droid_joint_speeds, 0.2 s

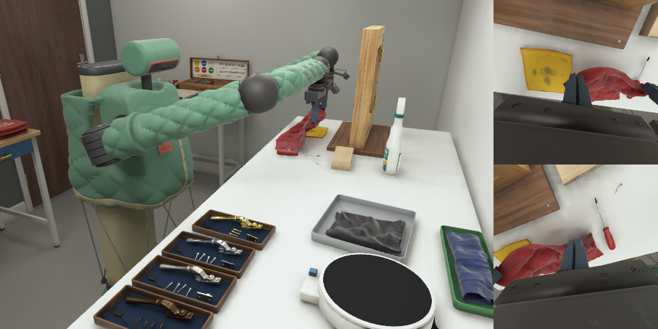R joints 112 -10 -90 81 -69 90 -87, 596 397 142, 0 0 -100, -4 -100 0, 2. L joints 121 82 -97 112 103 -110 33, 586 564 165, 0 0 -100, 2 -100 0, 2. Torso joints 457. Base. Camera 1004 -1059 558, -41 83 -39, 90 45 0

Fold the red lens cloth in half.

[0.12, 0.01, 0.13, -0.05, 0.10, 0.14, -0.08, 0.98, 0.02, -0.05, 0.17, -0.05, 0.06, -0.15, -0.03, 0.95, -0.002, 0.000, 0.000, 0.00]
